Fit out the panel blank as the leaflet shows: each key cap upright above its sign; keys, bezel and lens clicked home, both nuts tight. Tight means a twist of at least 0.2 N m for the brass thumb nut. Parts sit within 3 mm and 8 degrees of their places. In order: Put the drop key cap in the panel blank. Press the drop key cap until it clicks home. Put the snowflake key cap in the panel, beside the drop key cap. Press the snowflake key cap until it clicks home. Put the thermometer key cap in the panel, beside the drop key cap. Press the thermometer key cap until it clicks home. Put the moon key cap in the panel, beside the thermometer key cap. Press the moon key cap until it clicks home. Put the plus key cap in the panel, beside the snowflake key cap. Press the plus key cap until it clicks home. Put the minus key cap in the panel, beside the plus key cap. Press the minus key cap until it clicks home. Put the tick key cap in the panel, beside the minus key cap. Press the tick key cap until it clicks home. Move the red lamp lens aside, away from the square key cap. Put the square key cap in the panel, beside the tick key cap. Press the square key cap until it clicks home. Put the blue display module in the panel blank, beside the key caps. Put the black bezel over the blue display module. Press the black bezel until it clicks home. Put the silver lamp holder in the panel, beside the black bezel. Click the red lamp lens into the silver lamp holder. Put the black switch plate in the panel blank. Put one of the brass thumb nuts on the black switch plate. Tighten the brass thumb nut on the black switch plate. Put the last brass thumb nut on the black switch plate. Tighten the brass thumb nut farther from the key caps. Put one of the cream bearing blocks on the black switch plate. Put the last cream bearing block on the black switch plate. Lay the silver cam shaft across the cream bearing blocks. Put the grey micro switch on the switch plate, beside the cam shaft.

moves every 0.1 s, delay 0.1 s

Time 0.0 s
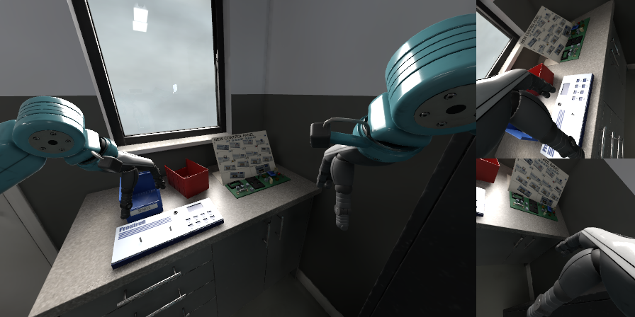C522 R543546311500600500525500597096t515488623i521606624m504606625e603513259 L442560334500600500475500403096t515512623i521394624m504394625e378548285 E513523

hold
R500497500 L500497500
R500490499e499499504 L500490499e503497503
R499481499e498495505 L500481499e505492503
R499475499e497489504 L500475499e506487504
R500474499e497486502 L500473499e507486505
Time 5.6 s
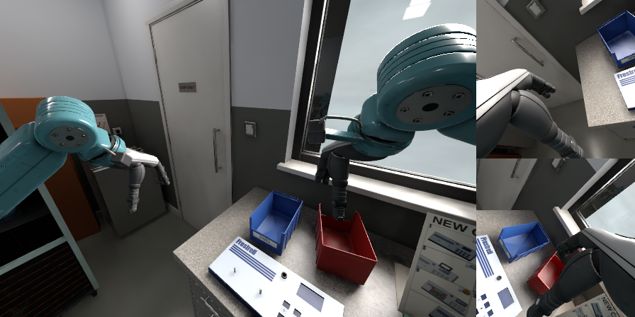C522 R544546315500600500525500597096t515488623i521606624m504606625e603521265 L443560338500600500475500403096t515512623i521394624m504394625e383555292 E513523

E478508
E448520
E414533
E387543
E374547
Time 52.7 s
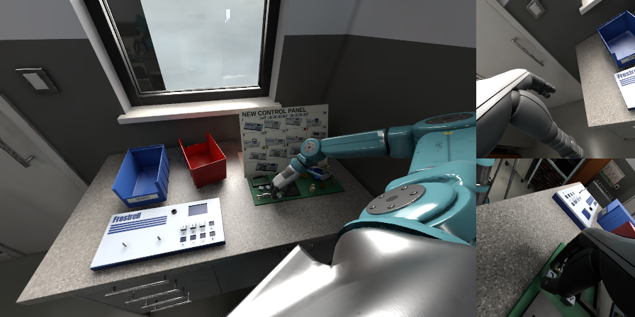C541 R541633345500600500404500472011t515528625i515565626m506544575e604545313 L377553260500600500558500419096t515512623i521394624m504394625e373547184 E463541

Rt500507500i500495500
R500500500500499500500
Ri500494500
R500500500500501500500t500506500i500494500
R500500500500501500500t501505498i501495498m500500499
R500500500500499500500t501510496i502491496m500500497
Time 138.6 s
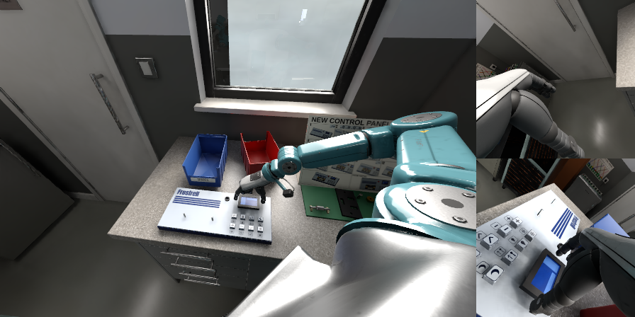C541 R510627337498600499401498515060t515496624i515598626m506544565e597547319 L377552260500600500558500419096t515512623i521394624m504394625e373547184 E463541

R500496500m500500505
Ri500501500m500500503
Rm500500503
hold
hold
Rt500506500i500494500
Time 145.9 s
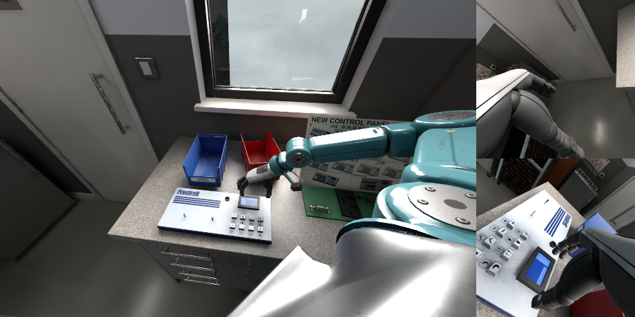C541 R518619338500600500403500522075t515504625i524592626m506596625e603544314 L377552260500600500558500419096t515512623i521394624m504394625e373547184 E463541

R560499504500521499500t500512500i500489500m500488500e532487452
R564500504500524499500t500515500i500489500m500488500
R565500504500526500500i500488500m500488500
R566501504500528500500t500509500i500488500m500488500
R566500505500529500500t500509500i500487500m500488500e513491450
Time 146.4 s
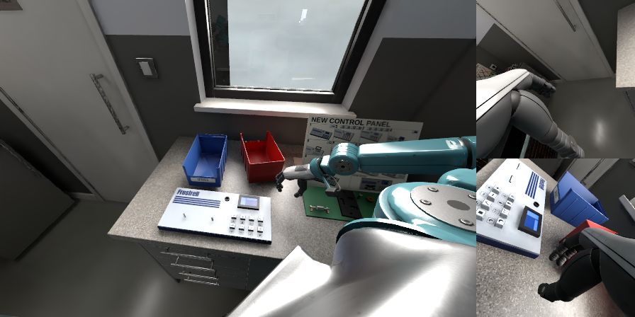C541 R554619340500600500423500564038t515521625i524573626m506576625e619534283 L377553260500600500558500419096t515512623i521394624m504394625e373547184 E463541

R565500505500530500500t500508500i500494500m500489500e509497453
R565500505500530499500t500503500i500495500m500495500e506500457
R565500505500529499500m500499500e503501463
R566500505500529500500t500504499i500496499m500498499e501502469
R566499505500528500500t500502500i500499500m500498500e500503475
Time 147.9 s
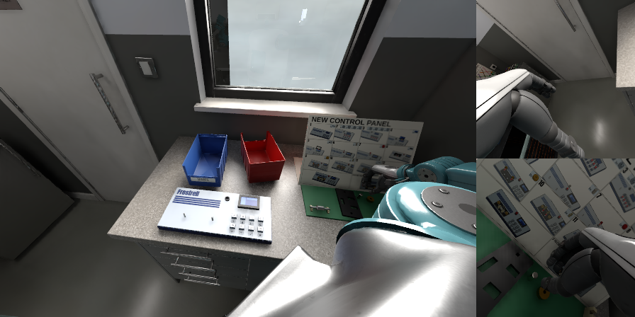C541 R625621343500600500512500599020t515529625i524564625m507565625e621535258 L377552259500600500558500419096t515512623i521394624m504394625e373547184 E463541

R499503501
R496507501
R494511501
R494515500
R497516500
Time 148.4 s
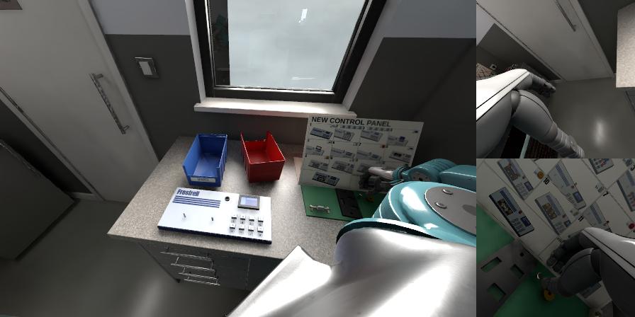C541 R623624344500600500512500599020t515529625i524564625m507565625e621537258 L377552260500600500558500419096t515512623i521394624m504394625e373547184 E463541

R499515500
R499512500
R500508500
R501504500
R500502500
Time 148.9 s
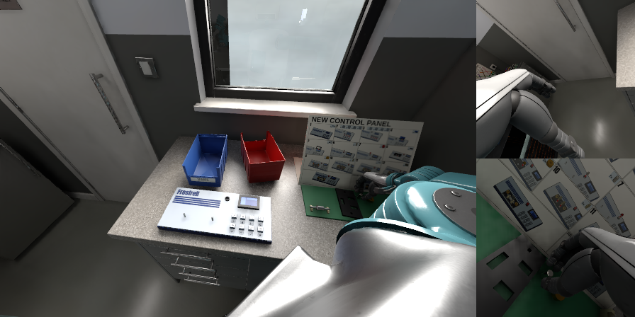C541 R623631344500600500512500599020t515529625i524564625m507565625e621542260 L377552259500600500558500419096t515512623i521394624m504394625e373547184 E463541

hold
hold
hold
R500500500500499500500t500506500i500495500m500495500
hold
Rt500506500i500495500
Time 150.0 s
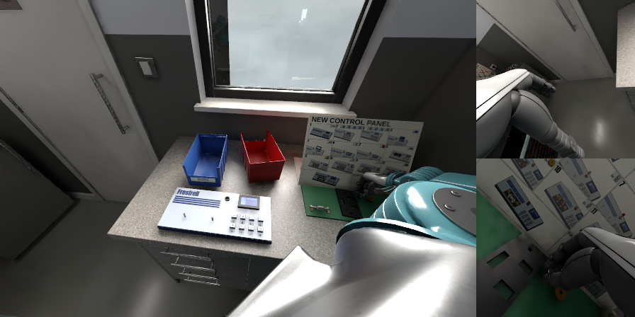C541 R623631344500600500511500599005t515536626i524556626m507557626e621542260 L377552260500600500558500419096t515512623i521394624m504394625e373547184 E463541

R500493500t501516494i498494497m499495497
R499485500t502518493i498492497m500492496
R493476499t501516494
R483470498499500500500i498491497
R465472496496500501500e499495491
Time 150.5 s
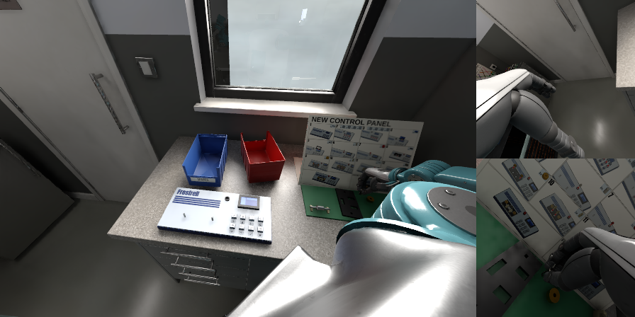C541 R619622343500600499512501599002t516539624i524557625m507557625e621537257 L377552259500600500558500419096t515512623i521394624m504394625e373547184 E463541

R449479494494500501500
R439488493492500501500
R435495492491501501500
R434499491490501501500e501508531
R434500491491500501500e499509539
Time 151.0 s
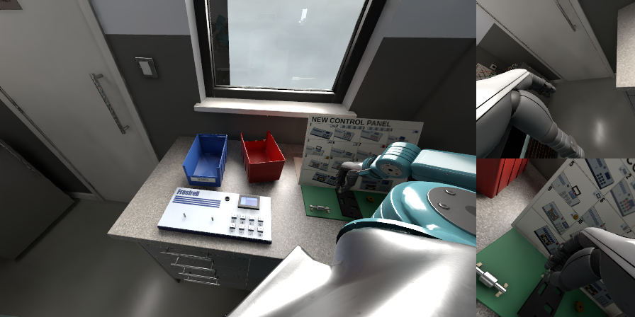C541 R592615340499599487513513598002t516539624i524556625m507557625e621538260 L377552259500600500558500419096t515512623i521394624m504394625e373547184 E463541

R434501492492500501500e497509546
R434501493493500501500e491509555
R433500495496501501500e484508562
R433500497
R433500499501500501500
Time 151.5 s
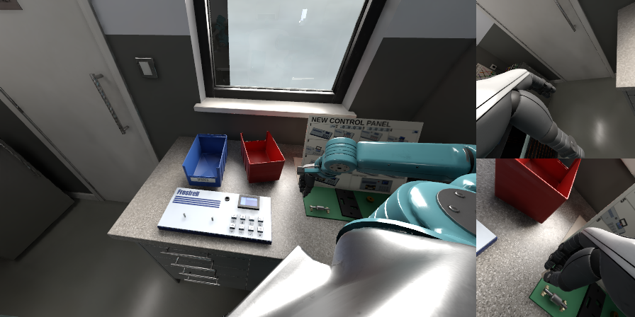C541 R553616337497597476514524596002t516539624i524556625m507557625e615543294 L377552259500600500558500419096t515512623i521394624m504394625e373547184 E463541

R433500500503500500500
R433500502506501500500
R433500503508501500500e431499563
R432499504510500499500e422499555
R433500504510500499500e417501543
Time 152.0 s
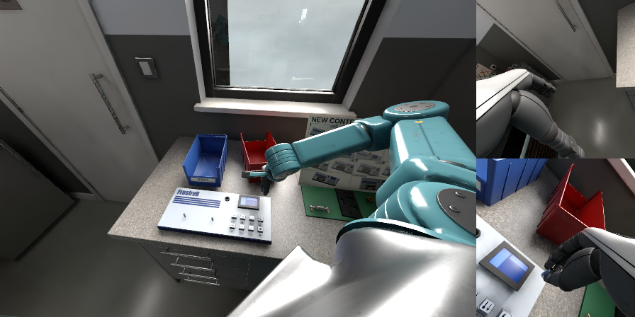C541 R521616339498599486515514598002t516539624i524556625m507557625e592544324 L377552260500600500558500419096t515512623i521394624m504394625e373548184 E463541

R436504503509500499500
R441507503508500500500
R455513501505500500500
R470517500
R485512500501500501500
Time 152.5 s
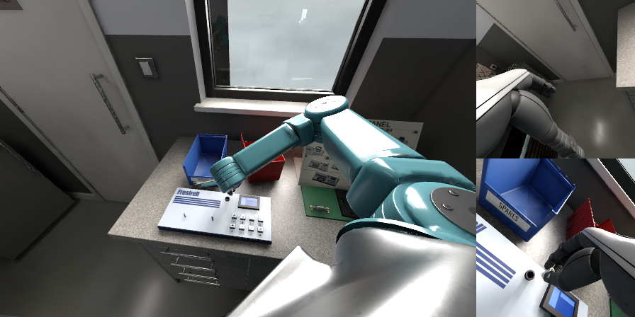C541 R491621342500600499515501599002t516539624i524556625m507557625e552548339 L377553260500600500558500419096t515512623i521394624m504394625e373547184 E463541

hold
R500500500
hold
hold
R500502499502500499500
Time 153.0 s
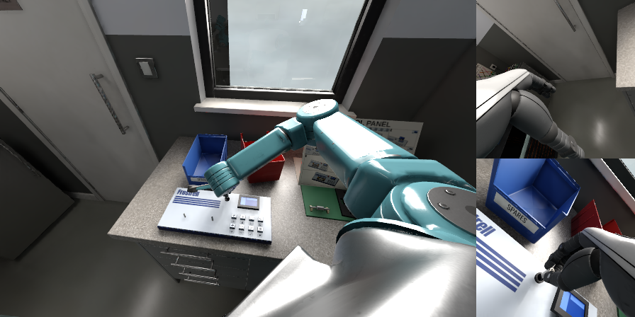C541 R489622342499600500515500599002t516539624i524556625m507557625e550549339 L377553260500600500558500419096t515512623i521394624m504394625e373547184 E463541

R499504498504500497500
R498505498505500497500t500514495m499492496
R499505498504500498500
R500506499
R500506500e496500500
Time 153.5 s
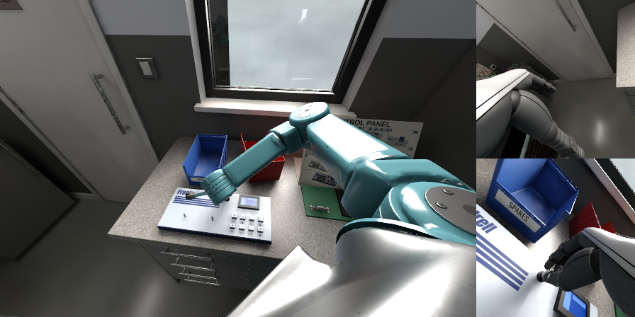C541 R489625341503600506515494599002t515539624i524556625m506556625e546551339 L377553260500600500558500419096t515512623i521394624m504394625e373547184 E463541

R500506500
R500506500
R500506500
R500504500
hold
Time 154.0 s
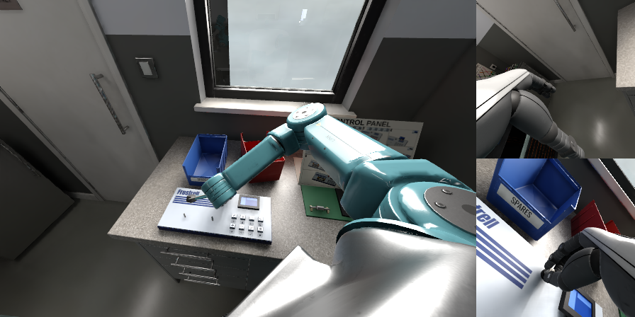C541 R489628341503600506515494599002t515539624i524556625m506556625e545552339 L377552260500600500558500419096t515512623i521394624m504394625e373547184 E463541

hold
hold
R500498500500500499500
R500496500500500498500
R499494500500500497500
R499494500
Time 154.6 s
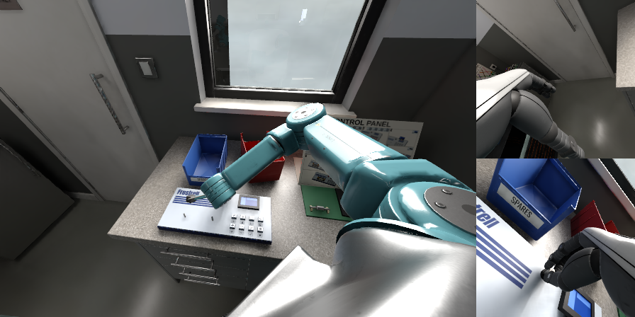C541 R489627341505600506515494599002t515539624i524556625m506556625e545552339 L377552260500600500558500419096t515512623i521394624m504394625e373547184 E463541

R499494500500500498500
R500496500499500498500
R499501500
R500505500500500499500
R500506500
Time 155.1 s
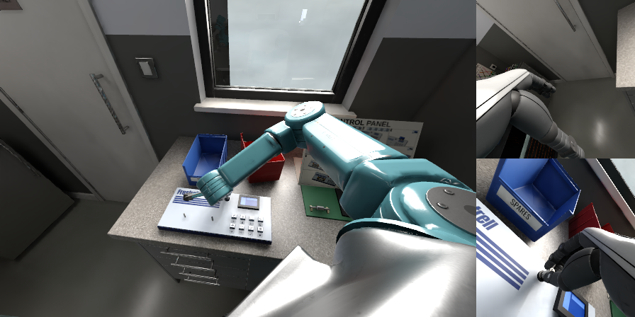C541 R489625341508600505515494599002t515539624i524556625m506556625e543551339 L377552260500600500558500419096t515512623i521394624m504394625e373547184 E463541

R500506500
R500506500
hold
hold
hold
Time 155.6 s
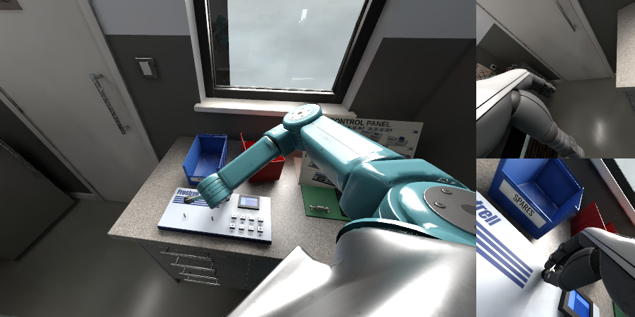C541 R489628341509599505515493599002t515539624i524556625m506556625e543552339 L377552260500600500558500419096t515512623i521394624m504394625e373547184 E463541

R500501500t500507497i499496498m500496498
Rt499500500i500499500m500499500
Rt500499500i500501500m500501500
R500500500t500499500i500502500m500502500
R500499500t500499500i500503500m500503500
R500498500t500498500i500503500m500503500
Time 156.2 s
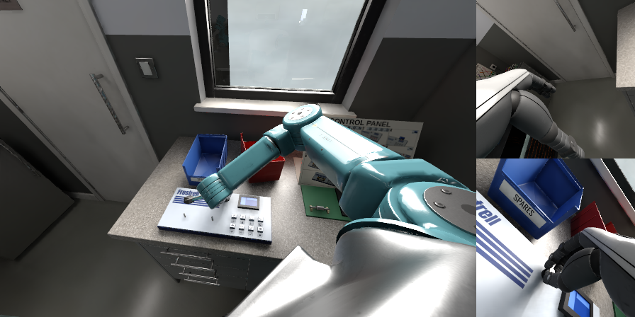C541 R489628341509599505515493599006t515537624i524558625m506558625e543552339 L377552260500600500558500419096t515512623i521394624m504394625e373547184 E463541

R500492500t500490500i500509500m500510500
R503486500500501500500t500490500
R514483499500504501500m500506500
R528483497500508501500e523488502
R543488496499513501500
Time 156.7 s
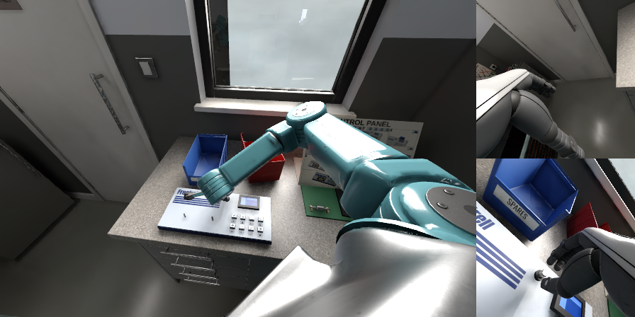C541 R493622340508600505519494598025t515527624i524567625m506567625e549549339 L377553260500600500558500419096t515512623i521394624m504394625e373547184 E463541

R555493496499517501500
R561498496499520501500
R563500497500523501500
R563500498500525501500e550496485
R563500497499526501500
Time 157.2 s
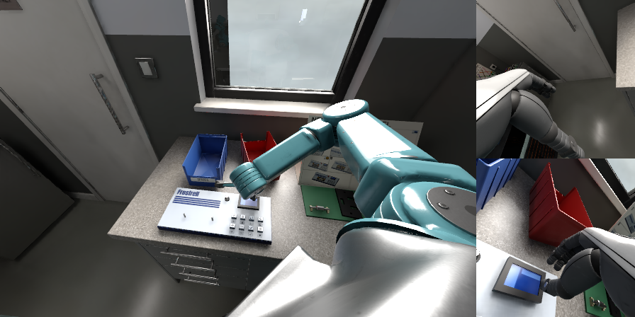C541 R523619338506600502552495586026t515526624i524567625m506567625e574548334 L377552260500600500558500419096t515512623i521394624m504394625e373547184 E463541

R563500497499527501500
R563500496500527501500
R563500495500527501500
R563501494500526501500
R562500493501526501500
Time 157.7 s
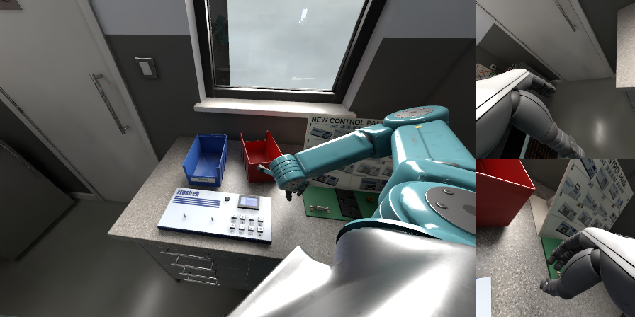C541 R556619335503600499586499551026t515526624i524567625m506567625e602544315 L377552260500600500558500419096t515512623i521394624m504394625e373547184 E463541

R562500492501525500500
R563500491501523500500e534493448
R563500489501521501500
R563500487501518501500
R564500486500515500500
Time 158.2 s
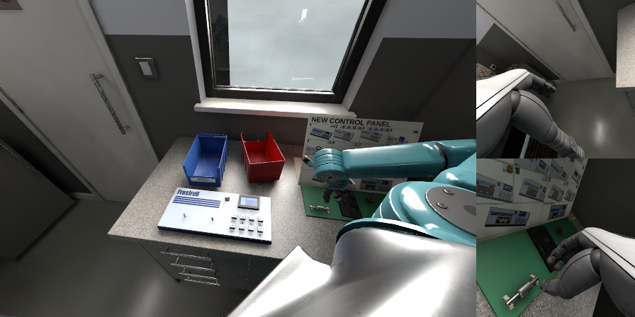C541 R589619329500600499599500511026t515526624i524567625m506567625e618540286 L377552260500600500558500419096t515512623i521394624m504394625e373547184 E463541

R563500486500509500500e512489447
R563500485e507488449
R563500484e503486453
R563499484e500486460
R562499484e498488466
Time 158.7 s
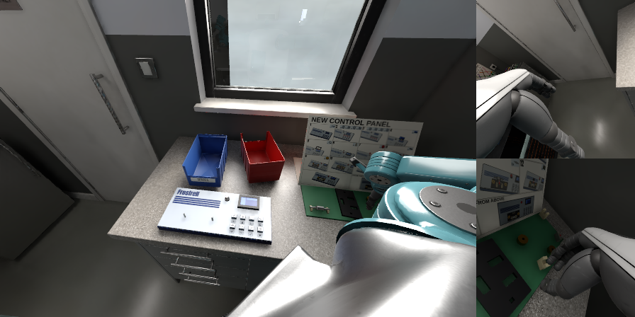C541 R623619320499600499600501500026t515526624i524567625m506567625e621533261 L377552260500600500558500419096t515512623i521394624m504394625e373547184 E463541

R562500483e497484477
R559503485e496477495
R554505487e497480506
R542510491e500496507
R530514494e502507505
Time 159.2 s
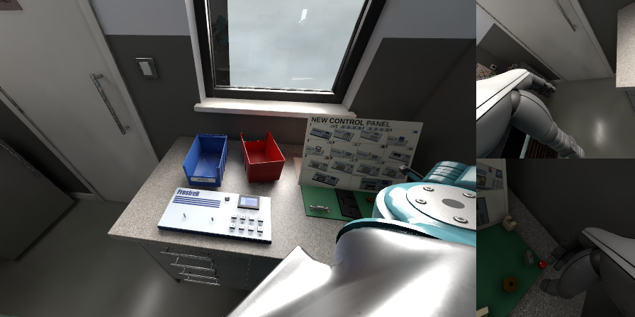C541 R654621312499600499600501500026t515526624i524567625m506567625e620526257 L377552260500600500558500419096t515512623i521394624m504394625e373547184 E463541

R515511498e501506502
R504504500e500503501
hold
hold
hold
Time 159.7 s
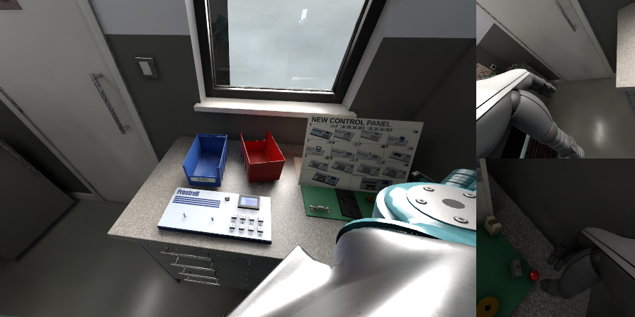C541 R659624311500600500600500500026t515526624i524567625m506567625e620527258 L377552259500600500558500419096t515512623i521394624m504394625e373547184 E463541

hold
R500501500
hold
hold
hold
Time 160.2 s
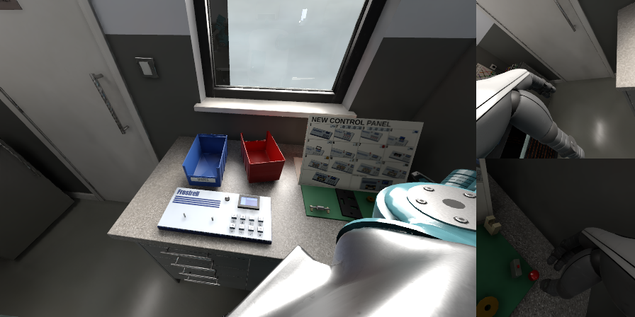C541 R659624311500600500600500500026t515526624i524567625m506567625e620527258 L377552260500600500558500419096t515512623i521394624m504394625e373547184 E463541

R500505503
R500510506
R500514507
R500515505
R501514502
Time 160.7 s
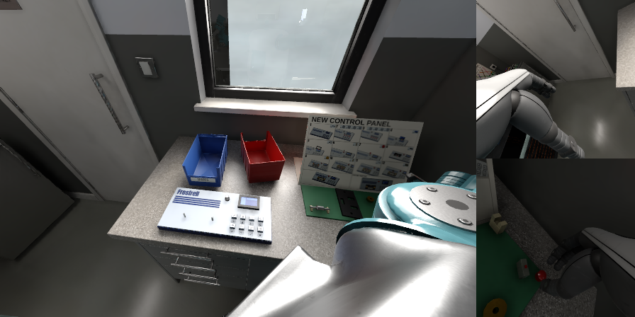C541 R659629313500600500600500500026t515526624i524567625m506567625e621531261 L377552260500600500558500419096t515512623i521394624m504394625e373547184 E463541

R500513500
R500510499
R500507500
R500504500
hold
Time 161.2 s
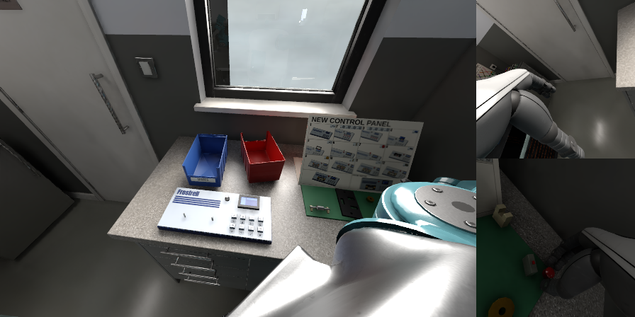C541 R659634313500600500600500500026t515526624i524567625m506567625e621534263 L377552260500600500558500419096t515512623i521394624m504394625e373547184 E463541

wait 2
R500500500500499500500t500506500i500495500m500496500
hold
Ri500495500m500496500
Rt500505500i499494500m500496500
Rt500504500i500495500m500496500
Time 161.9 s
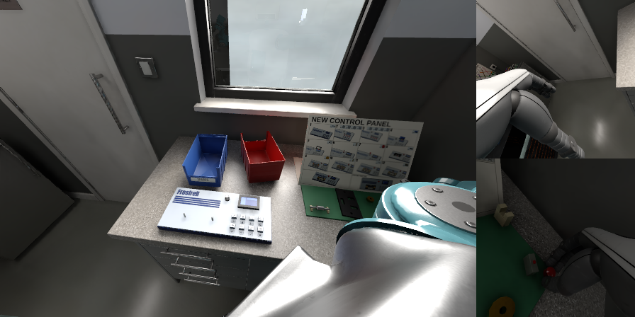C541 R659634313500600500600500501016t515532624i524562625m506563625e621534263 L377552260500600500558500419096t515512623i521394624m504394625e373547184 E463541

Rt500504500i500494500m500496500
Rt500502499i500498499m500499500
R500499500t501509497i499496498m500497498
R500493500500501500500t502515495i498494497m500495497
R499485500t502516494i498492497m500494497
